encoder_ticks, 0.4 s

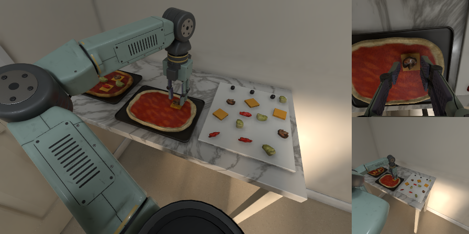R joints -70 111 80 103 67 95 -22, 683 117 56, 0 0 -100, -25 -97 0, 41. Torso joints 568. Base. Head 13 47. Camera 234 18 437, 66 15 -73, 23 -97 0
1256,3311,2958,3221,2815,3124,1801,41,568,0,0,2048,2197,2584

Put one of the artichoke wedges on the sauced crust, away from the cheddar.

1324,3320,2909,3266,2787,3143,1632,41,568,0,0,2048,2196,2584
